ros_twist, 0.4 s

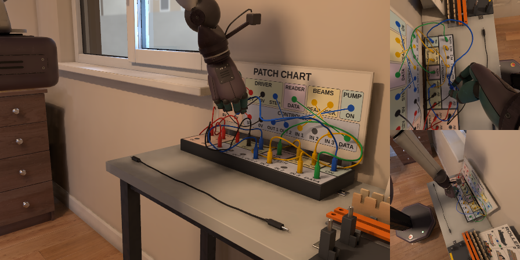R 565 -116 168, 64 34 -69, -29 -72 -63, 0, tips 15 36 125, 16 57 126, 7 45 63, -10 43 56, -22 42 51. Base. Camera -98 -701 332, 64 73 -25, 75 -66 1

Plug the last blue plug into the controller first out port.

twist: {linear: {x: 0.027, y: 0.010, z: -0.016}, angular: {x: -0.67, y: -0.11, z: 0.14}}
gripper: {position: 0.000}
thumb: {thumb_x: 0.000, thumb_y: 0.000, thumb_z: 0.000}
index: {index_x: 0.000, index_y: 0.000, index_z: 0.000}
middle: {middle_x: 0.000, middle_y: 0.000, middle_z: 0.000}
ring: {ring_x: 0.000, ring_y: 0.000, ring_z: 0.000}
little: {little_x: 0.000, little_y: 0.000, little_z: 0.000}
cmd_vel: {linear: {x: 0.000, y: 0.000}, angular: {z: 0.000}}
